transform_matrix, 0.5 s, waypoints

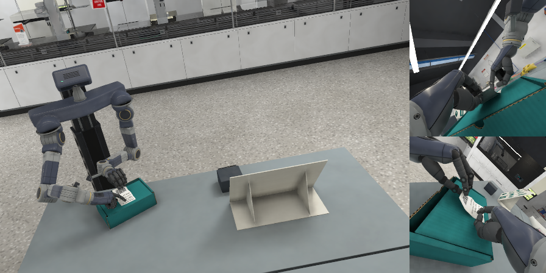R 550 -109 874, 4 22 -98, 15 96 22, 0, tips 32 78 94, 29 111 121, 6 40 64, -10 37 59, -22 37 54. L 468 -35 913, 86 7 -50, -50 -3 -87, 0, tips 15 -42 123, 21 -53 125, 5 -55 125, -12 -48 121, -27 -51 110. Base. Camera 1915 -317 1932, -76 43 -50, 55 82 -14
right matrix: -0.988 0.150 0.035 0.550 0.154 0.964 0.217 -0.109 -0.001 0.220 -0.976 0.874; gripper: 0.000; thumb: 0.032 0.078 0.094; index: 0.029 0.111 0.121; middle: 0.006 0.040 0.064; ring: -0.010 0.037 0.059; little: -0.022 0.037 0.054
left matrix: 0.075 -0.499 0.863 0.468 -0.997 -0.034 0.068 -0.035 -0.005 -0.866 -0.500 0.913; gripper: 0.000; thumb: 0.015 -0.042 0.123; index: 0.021 -0.053 0.125; middle: 0.005 -0.055 0.125; ring: -0.012 -0.048 0.121; little: -0.027 -0.051 0.110
base: 0.000 0.000 0.000

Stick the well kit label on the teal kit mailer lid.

right matrix: -0.988 0.149 0.035 0.550 0.153 0.967 0.202 -0.110 -0.004 0.205 -0.979 0.873; index: 0.028 0.106 0.123; ring: -0.010 0.038 0.058; little: -0.022 0.037 0.055
left matrix: 0.110 -0.499 0.860 0.467 -0.994 -0.051 0.098 -0.039 -0.005 -0.865 -0.501 0.913; thumb: 0.018 -0.049 0.121; index: 0.020 -0.046 0.123; middle: 0.005 -0.053 0.124; ring: -0.013 -0.049 0.121; little: -0.028 -0.052 0.110
